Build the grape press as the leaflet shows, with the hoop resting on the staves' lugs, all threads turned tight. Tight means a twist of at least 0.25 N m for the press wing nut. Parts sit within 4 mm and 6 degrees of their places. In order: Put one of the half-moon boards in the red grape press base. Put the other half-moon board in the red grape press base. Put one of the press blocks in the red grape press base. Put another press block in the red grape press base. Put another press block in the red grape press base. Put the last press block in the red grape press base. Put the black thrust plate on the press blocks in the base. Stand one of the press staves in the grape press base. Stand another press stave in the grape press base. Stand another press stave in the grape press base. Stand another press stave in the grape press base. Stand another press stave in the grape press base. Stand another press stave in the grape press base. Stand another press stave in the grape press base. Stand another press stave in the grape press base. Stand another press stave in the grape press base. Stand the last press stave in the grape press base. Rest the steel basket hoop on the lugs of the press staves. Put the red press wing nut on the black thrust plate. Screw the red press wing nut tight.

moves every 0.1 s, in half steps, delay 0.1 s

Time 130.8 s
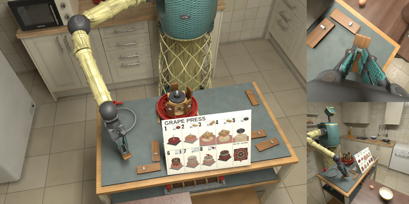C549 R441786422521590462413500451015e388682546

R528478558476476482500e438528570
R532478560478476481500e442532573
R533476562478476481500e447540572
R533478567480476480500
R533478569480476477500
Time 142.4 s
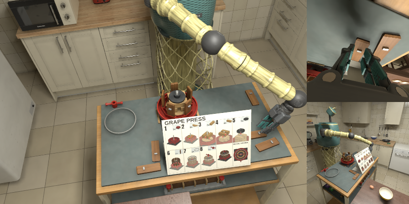C549 R625795450451587490518499402029e558695509

R473484491503504501500
R472484490502504499500
R481488493502504499500
R490492495
hold
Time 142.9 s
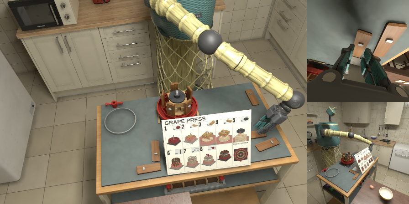C549 R620792448451587493515501401029e553692506

R498500501
hold
hold
hold
hold
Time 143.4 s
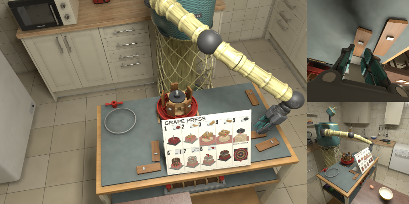C549 R619792448451587494515501401029e552691506

hold
R500514500498500501500
R498528501
R501530502
R500524500
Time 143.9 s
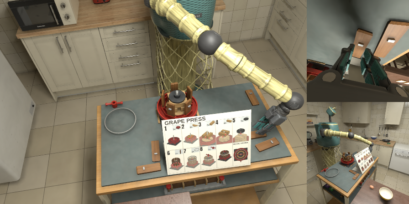C549 R619795448450587493515501401029e553693506

hold
hold
R500498500
R500500500500502500478
hold
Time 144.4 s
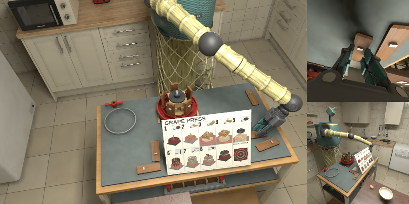C549 R619798448450587493515500401029e554696507

hold
hold
hold
hold
R497470507501498497500e478472484
R493440514501498494500e457442470
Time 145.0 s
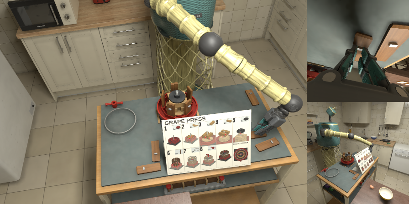C549 R619798448450587494514501401015e554696507

R483420530501498487500
R477414546504496481500
R471410554507496477500e391392460
R464412554508496476500e383406466
R446422546507496477500e375420471
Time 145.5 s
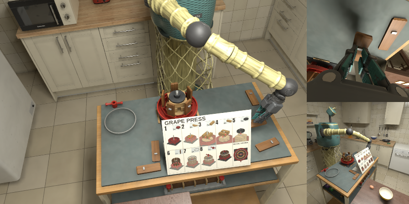C549 R615778457463592493518499402015e534672498

R430428540507496477500e363430476
R419438533508496479500e358444482
R413442527508496479500e355456488
R408448523508496479500e355466496
R406452520509496480500e356472505
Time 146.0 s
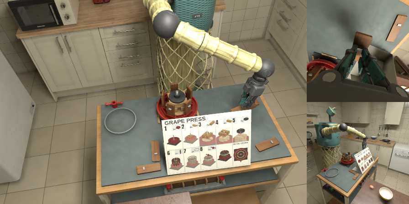C549 R596760467483599496522499402015e498654492

R404454517507496481500e356478512
R403458515507496481500e357488518
R400460514507496481500e354496525
R399462513505494482500e357502532
R399462513506496484500e361508539
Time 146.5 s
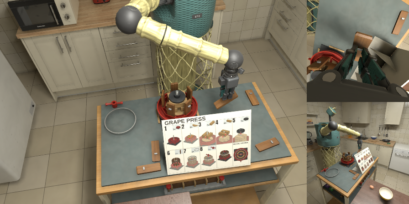C549 R571748472502600501526500403015e459649497

R400464512506496484500e365514546
R399466510506496484500e370518553
R399468510506496484500e371524559
R399468510508496483500e377530564
R398468508508496483500e382532571
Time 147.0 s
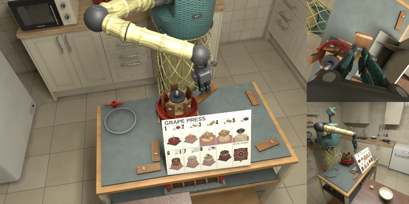C549 R544738475518598506529500404015e423653510

R397472509507494481500e388536577
R396474508507494481500e394542580
R397478506509496480500
R397484506510496479500
R398490504511494476500
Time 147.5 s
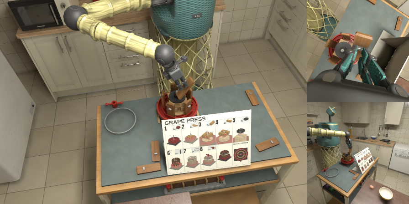C549 R515731478536593513533500406015e393663532

R398498504512492474500
R405516499512492471500
R414534496514492470500
R440560488516492469500e480542527
R469580484516492469500e497542499
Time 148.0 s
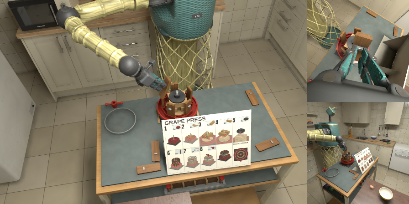C549 R489733478557578525540501408015e376675552

R488596481517494470500e514534474
R500602481515494471500e523528462
R506598487512494474500e527530454
R512588492510496479500e529536460
R517562501507498488500
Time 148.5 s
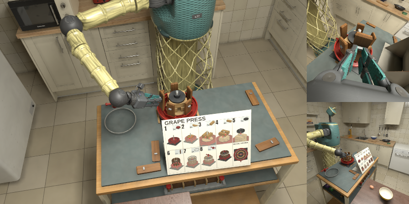C549 R485758474574555539546501411015e380685546

R523532509
R518508510
R510500505498500501500
hold
R503500501
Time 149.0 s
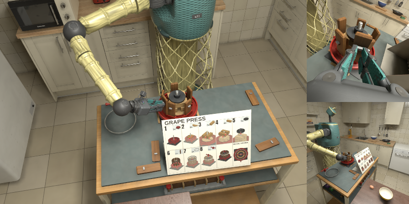C549 R488767474576550541547501412015e383688541

hold
hold
R499498503
hold
hold
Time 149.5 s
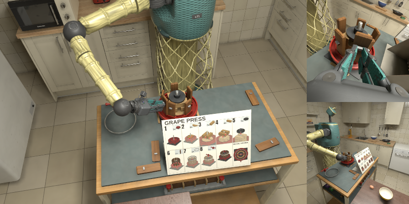C549 R488767474576550541547501412015e383688541

R503500501
hold
hold
R501498502
R499498503
R493492507499504498500
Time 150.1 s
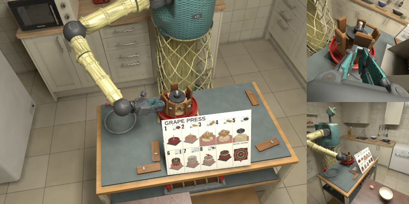C549 R488768474576550541547501412015e383688541

R481486512499506498500
R479484516502506499500
R485486514
R494490509
R498496504
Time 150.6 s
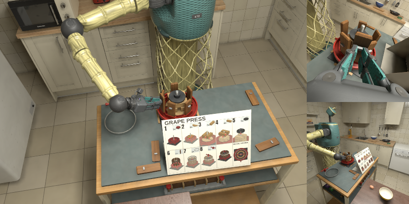C549 R484765477578549539544501410015e379688547

R499498503
hold
hold
hold
hold
hold
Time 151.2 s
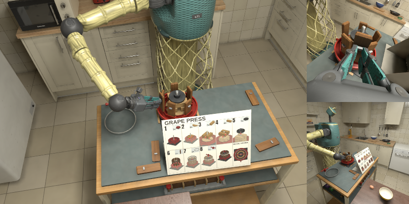C549 R484764478578549539544502410015e378688548

hold
R503498501
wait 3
R514508507501500497500
R524518511503500493500
R520522509
R509520503501500497500
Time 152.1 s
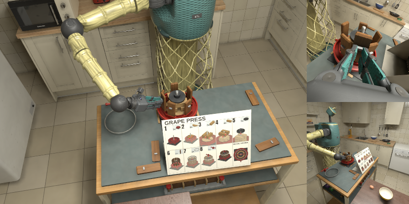C549 R487766479579547540544501410015e379688547

R501516502
R498514501
R498516501
R501518502
R503520501
